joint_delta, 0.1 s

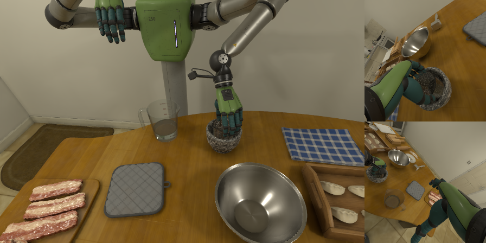R joints 104 22 -63 98 77 -96 52, 512 -1 401, 1 3 -100, 93 37 2, 96, tips 15 -33 109, 21 126 110, 4 127 111, -13 127 108, -29 120 89. L joints -53 130 33 108 61 -51 92, 575 333 110, 1 0 -100, -92 -39 -1, 71, tips 15 -4 124, 21 -89 125, 4 -91 125, -13 -86 122, -28 -86 110. Camera 1100 329 587, -73 -20 -66, -21 98 -7

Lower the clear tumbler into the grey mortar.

R469534506558465531559500t500508507i500498501m500499500r500494505l501498502 L499500500501499500501502t500501500i500499500m500499500r500499500l500498500
